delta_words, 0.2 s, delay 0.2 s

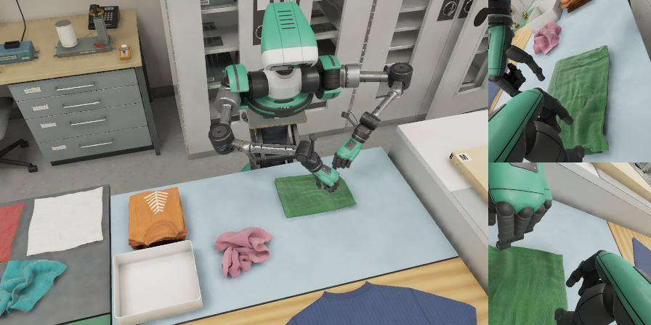R 312 1179 1024, 1 100 7, 96 1 -27, 20, tips 15 22 125, 15 72 126, 6 43 74, -10 40 66, -21 39 60. L 387 1191 1157, -4 100 5, 75 -1 67, 20, tips 15 -22 124, 15 -71 125, 7 -43 74, -10 -40 66, -21 -39 59. Base. Camera 2077, 0 71 70, 100 1 0

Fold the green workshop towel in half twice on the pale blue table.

R left 54 up 2 away 11 tipaway 2 cw 14 tipleft 1t500500500i500500500m500500500r500500500l501500500 L left 3 up 1 tipaway 2 ccw 13 open 1t500500500i500501500m500500500r500500500l500500500 B500500500
